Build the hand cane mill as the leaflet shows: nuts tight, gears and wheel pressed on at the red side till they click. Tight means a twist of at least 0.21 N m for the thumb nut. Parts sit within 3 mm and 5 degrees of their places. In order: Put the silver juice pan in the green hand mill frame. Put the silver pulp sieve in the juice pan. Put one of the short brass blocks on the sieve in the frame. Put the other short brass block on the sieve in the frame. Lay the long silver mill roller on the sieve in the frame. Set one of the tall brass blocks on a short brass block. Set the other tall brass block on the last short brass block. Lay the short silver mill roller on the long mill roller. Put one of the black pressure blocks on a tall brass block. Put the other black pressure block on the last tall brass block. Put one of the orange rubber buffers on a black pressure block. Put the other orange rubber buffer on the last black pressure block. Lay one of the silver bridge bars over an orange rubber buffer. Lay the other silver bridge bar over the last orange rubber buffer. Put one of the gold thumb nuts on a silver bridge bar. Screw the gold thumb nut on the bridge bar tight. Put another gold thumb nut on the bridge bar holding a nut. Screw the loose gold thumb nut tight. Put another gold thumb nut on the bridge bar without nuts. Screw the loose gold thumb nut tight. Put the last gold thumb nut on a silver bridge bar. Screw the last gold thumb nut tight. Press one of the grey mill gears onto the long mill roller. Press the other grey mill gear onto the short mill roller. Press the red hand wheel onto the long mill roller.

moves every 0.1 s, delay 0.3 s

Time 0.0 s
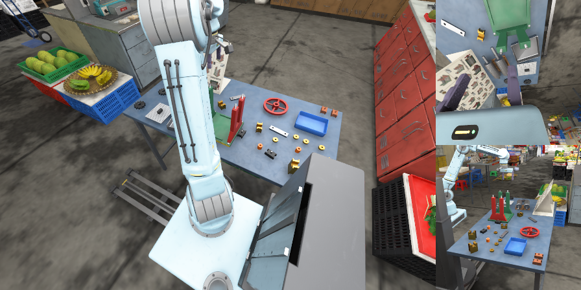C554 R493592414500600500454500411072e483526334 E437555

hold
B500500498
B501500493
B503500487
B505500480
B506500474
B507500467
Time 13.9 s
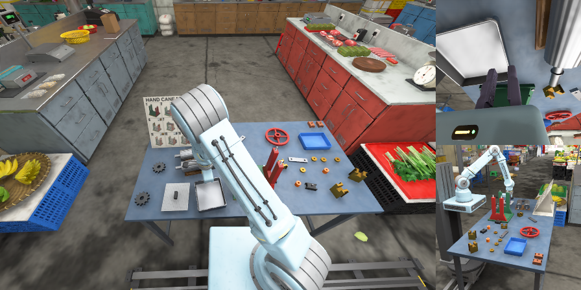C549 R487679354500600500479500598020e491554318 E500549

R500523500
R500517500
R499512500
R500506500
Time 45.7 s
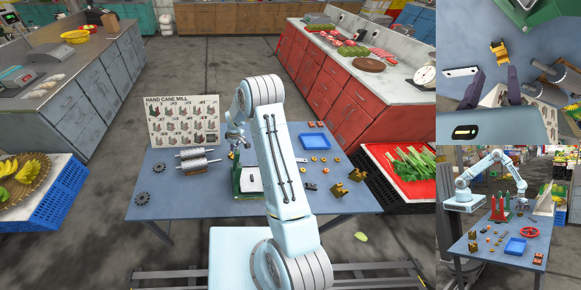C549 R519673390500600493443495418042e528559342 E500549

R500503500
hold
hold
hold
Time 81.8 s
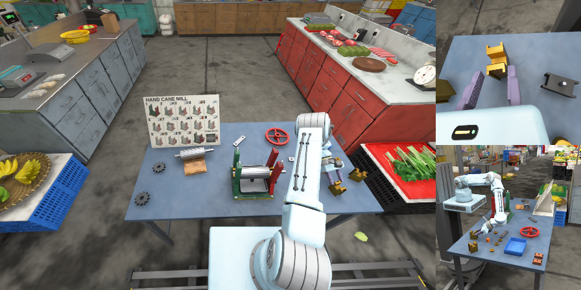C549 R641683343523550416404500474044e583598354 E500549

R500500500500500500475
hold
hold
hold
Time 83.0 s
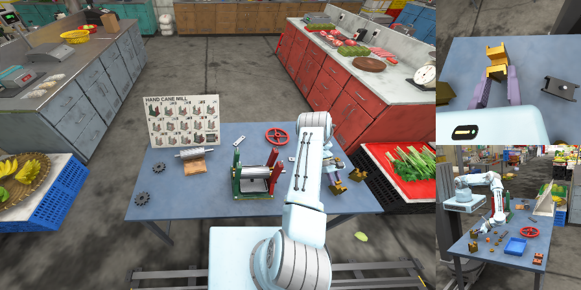C549 R641681342523551417404500474029e583596353 E500549

R500492500
hold
hold
hold
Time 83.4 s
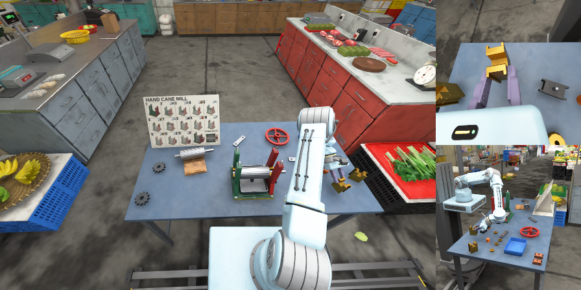C549 R641675341523551417404500474029e582591352 E500549

R499486501
R499470500
R498455500500501499500
R497448500
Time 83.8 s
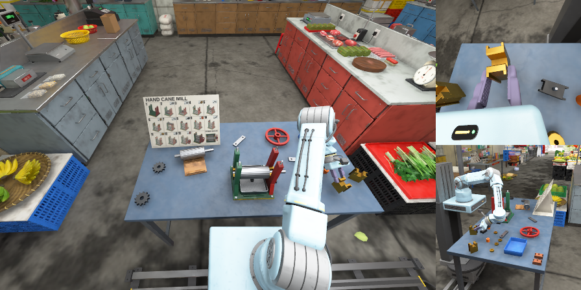C549 R641674341523550417404500474029e581590352 E500549

R491443501499502499500
R483442502499503499500
R474445503499503500500
R465448504500503500500
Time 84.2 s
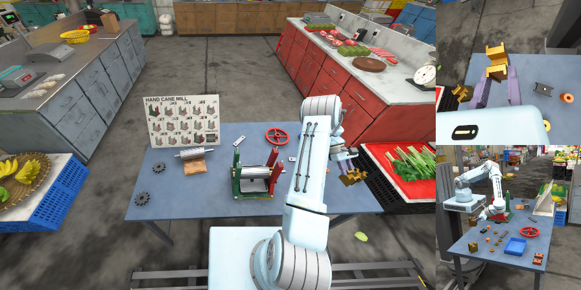C549 R640654342522550416403500475029e578578349 E500549

R457456505500503500500
R450463506499503500500
R445471507499503500500
R442478507499503499500
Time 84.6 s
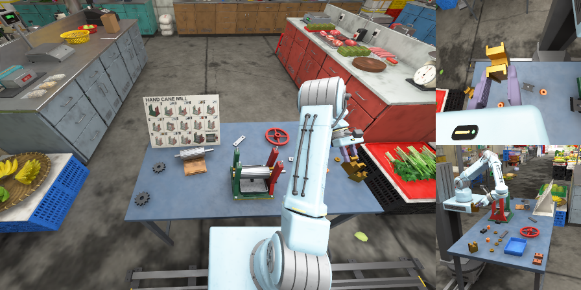C549 R627632343518551416402500479029e568562343 E500549

R439484507499503499500
R438489507499503500500
R438493508500503500500
R437496508500503500500
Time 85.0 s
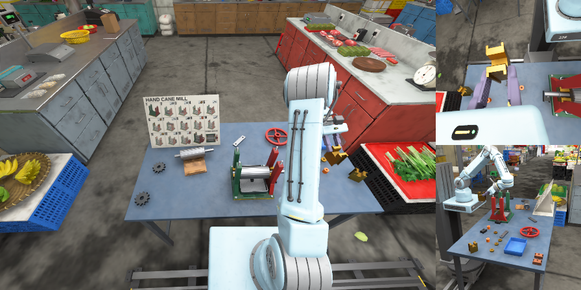C549 R604620346515550415401501484029e554551337 E500549

R437498507499504500500
R437499507499504500500
R437500508499503500500e471500496
R437499508499503499500
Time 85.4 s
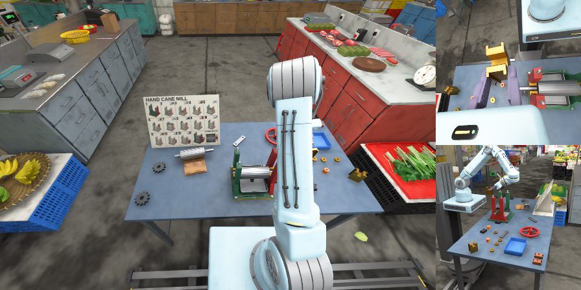C549 R577617349510551415401500488029e541546333 E500549

R437500508499503499500
R438501507499503500500
R437503507499503500500
R440506507
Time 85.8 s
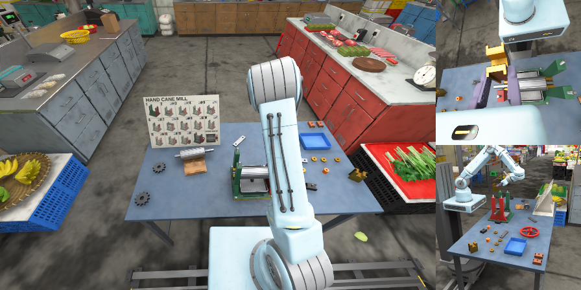C549 R550617352507550414400501493029e530546331 E500549

R452513506500502500500e475514504
R466520504
R483521502
R495516500499501499500
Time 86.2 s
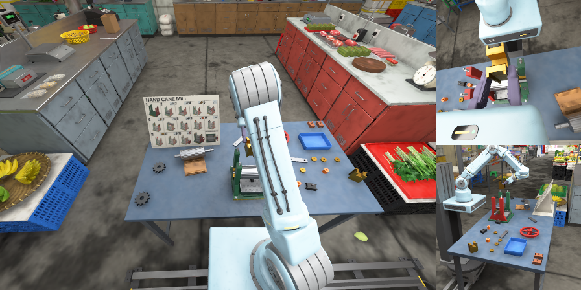C549 R525619355504550414400500496029e520549331 E500549

R500508500
hold
hold
hold
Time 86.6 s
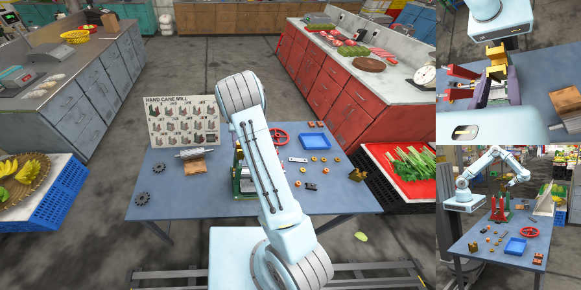C549 R519627356502550414400501498029e513554333 E500549

hold
R499505499498500500500
R498510499496500500500
R498512499
R500514500
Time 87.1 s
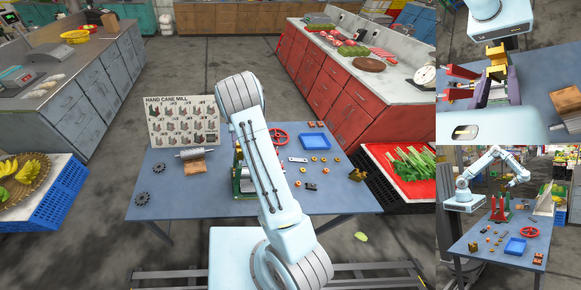C549 R518627356502550414400501498029e513555333 E500549

R500522499
R500530500e487521509
R500536500
R500539500
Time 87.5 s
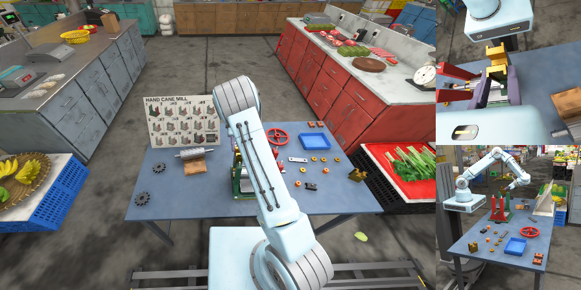C549 R518634356502548412400500498029e511559336 E500549

R500534500
R500526500
R500517500
R500511500
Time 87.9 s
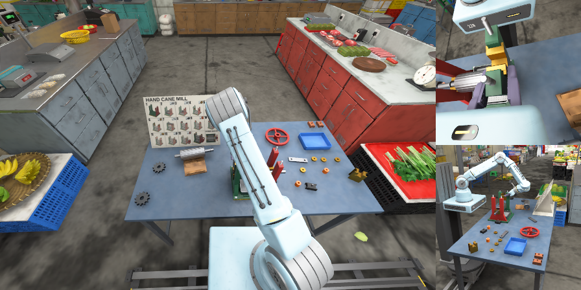C549 R518650356502547412400500498029e506569341 E500549

R500504500
hold
hold
R500502499501500500514
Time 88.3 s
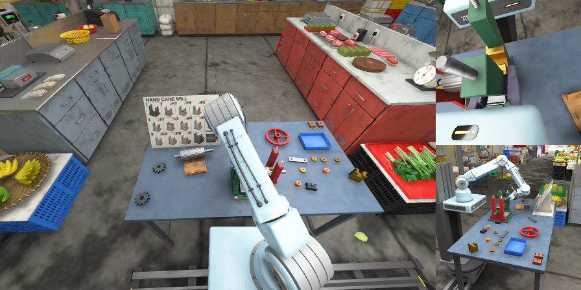C549 R518657356502547412400500498029e505575344 E500549

R500502499501500500507
hold
R500500500
hold
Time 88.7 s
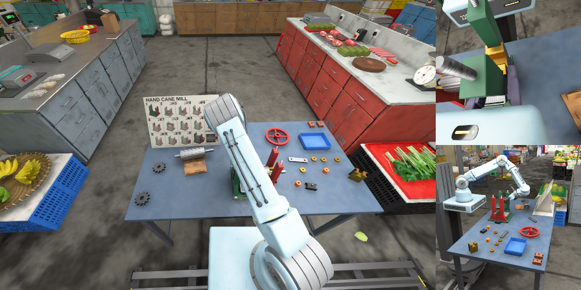C549 R518657356502548412400500498036e505575344 E500549

R499500500
hold
R499500500
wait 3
R500496513
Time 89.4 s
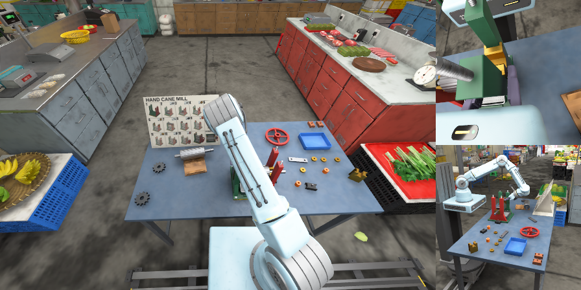C549 R518657356502548412400500498036e505575343 E500549

R501492527500499500508
R507489538500498500500e520512515
R515488539500497500500e525513516
R535491529501494501500e527508514
R554495517502491501500
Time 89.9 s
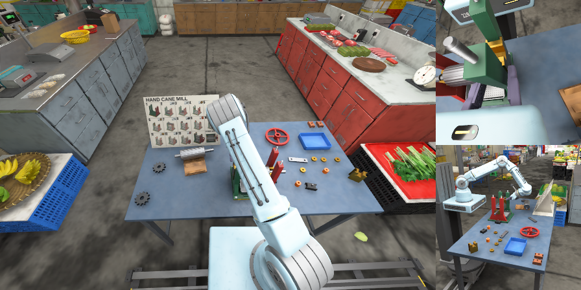C549 R518656361503548412400500497036e508577346 E500549

R563497507502489501500
R564498503502488501500
R566499502502486501500
R564499501502486500500
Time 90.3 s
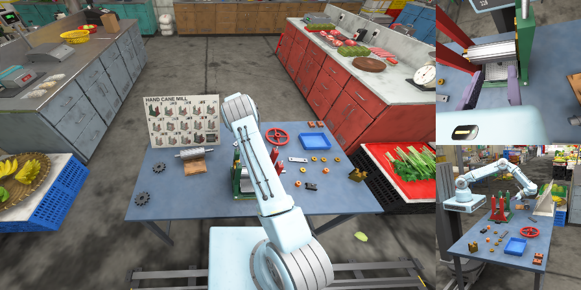C549 R532652374510550414401500488044e518580351 E500549

R564499501501486500500e518496502
R566499501501485500500
R565499501501485500500
R565499501501485500500
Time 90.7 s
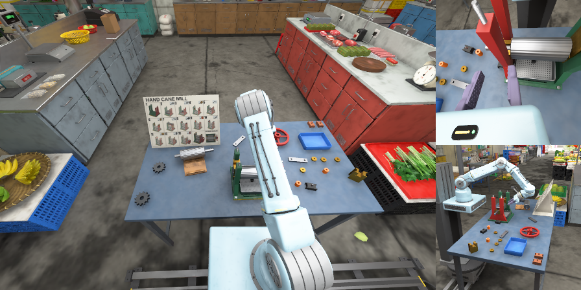C549 R560651375525552419405499470044e529577352 E500549

R565499502501485500500
R565499502500484499500
R564499502500485499500
R564500502500485499500
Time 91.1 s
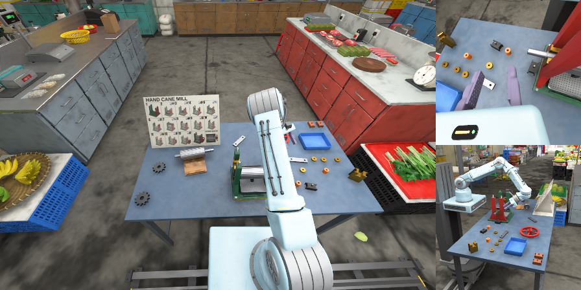C549 R588651375542553426413499450044e538576353 E500549

R565501501499486499500
R563504500499487499500
R562510499499488499500
R560517496499488499500
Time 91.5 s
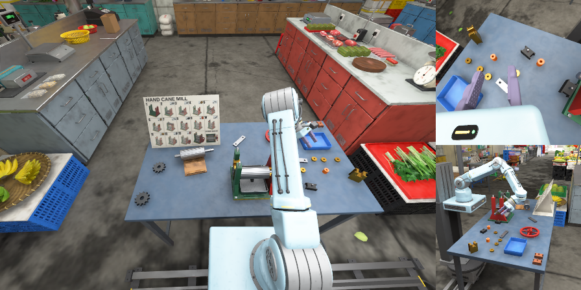C549 R616651376557553437426500433044e550576353 E500549

R550527491500491499500
R542532485500493499500
R537532480
R536528477
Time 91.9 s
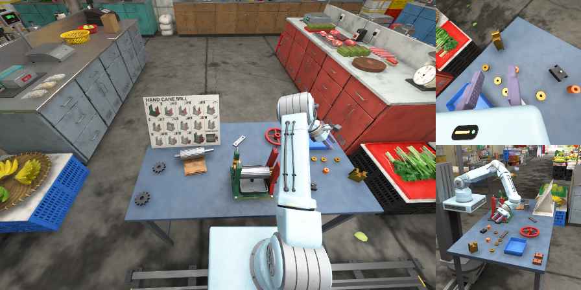C549 R642655375568550447439499421044e563580354 E500549

R532524478
R527520481
R519515487
R511510492
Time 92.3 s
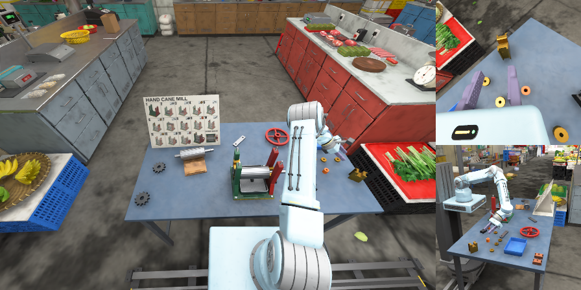C549 R659667367572550451444499417044e574589354 E500549

R505506497
R502502499
hold
hold
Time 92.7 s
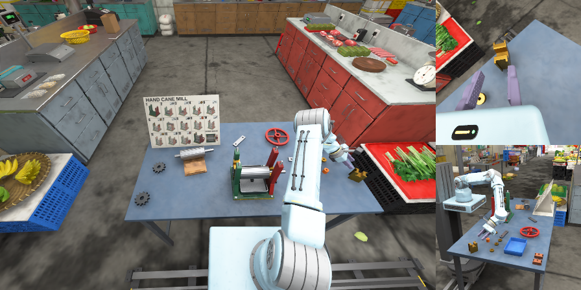C549 R668674361572550451444499417044e580594354 E500549

hold
R506508496
R513515491501501500500
R516518490
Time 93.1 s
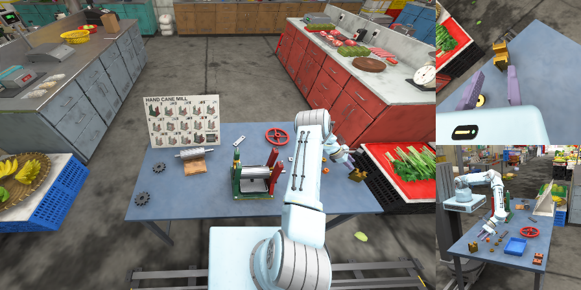C549 R669675361572550451444500417044e581594354 E500549

R513516492
R509513494
R506509496
R503504498
